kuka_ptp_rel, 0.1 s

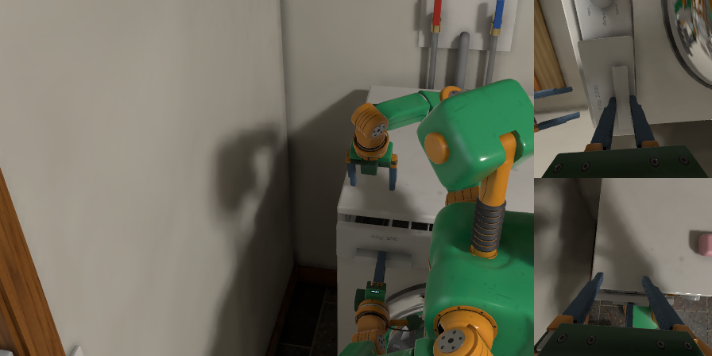R joints -24 114 53 122 107 -116 -44, 266 -325 905, 0 -39 -92, -100 1 -1, 72. L joints 57 1 -118 87 -97 -29 -115, 232 -238 755, 1 -100 0, 0 0 -100, 24. Torso joints 622. Camera 133 900 1827, 23 -77 -59, -97 -25 -6

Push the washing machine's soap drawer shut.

R: PTP_REL {A1 0.65, A2 -0.45, A3 -0.25, A4 -0.23, A5 0.30, A6 -0.08, A7 -0.53}
L: PTP_REL {A1 -0.33, A2 -1.88, A3 0.19, A4 -2.16, A5 -0.15, A6 0.24, A7 0.77}
L: GRIP(0.0)
